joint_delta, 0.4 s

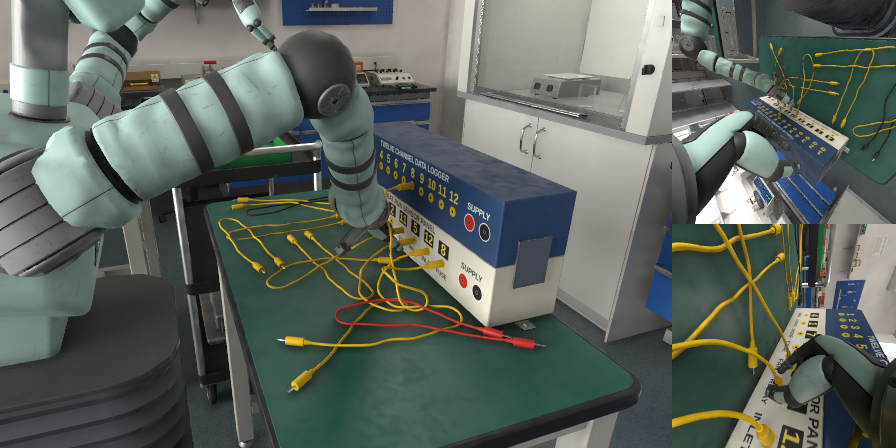R joints 127 27 -133 93 -1 -24 100, 614 37 52, 66 -4 -75, 12 99 5, 11, tips 13 22 104, 13 56 106, 5 36 62. L joints 145 103 -91 102 151 -100 -44, 463 349 402, 64 28 -71, 0 93 37, 8, tips 12 -25 104, 13 -54 105, 6 -37 63. Torso joints 176. Base. Camera 218 -733 458, 31 87 -39, 94 -34 -1

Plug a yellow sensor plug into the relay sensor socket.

R500500500500500501500491t500505500i501492500m500500500 L500500500500500500500501t500501500i500500500m500500499 B500500500
